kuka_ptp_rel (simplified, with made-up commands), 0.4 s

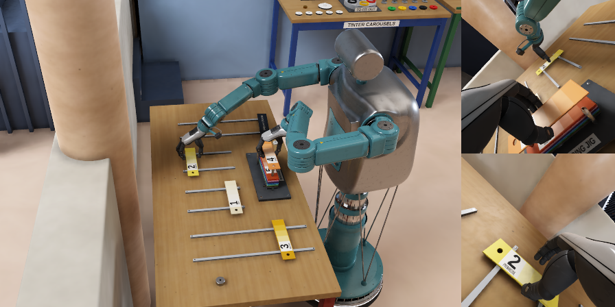R joints 87 12 -93 48 59 -51 48, 705 -124 41, 0 0 -100, 100 0 0, 51, tips 15 14 124, 21 80 125, 4 80 126. L joints 94 13 -93 124 50 -102 107, 399 -3 122, 0 1 -100, -100 0 0, 40, tips 15 -19 124, 21 -73 126, 4 -74 125. Torso joints 298. Base. Camera 822 1532 1333, -13 -78 -61, -99 15 2

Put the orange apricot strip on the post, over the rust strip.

R: PTP_REL {A1 -0.02, A2 -0.05, A3 0.02, A4 -0.13, A5 0.04, A6 0.04, A7 -0.09}
R: GRIP(51.4)
L: PTP_REL {A1 -0.65, A2 -0.04, A3 -0.66, A4 -0.37, A5 -0.96, A6 0.44, A7 -0.01}
L: GRIP(25.3)
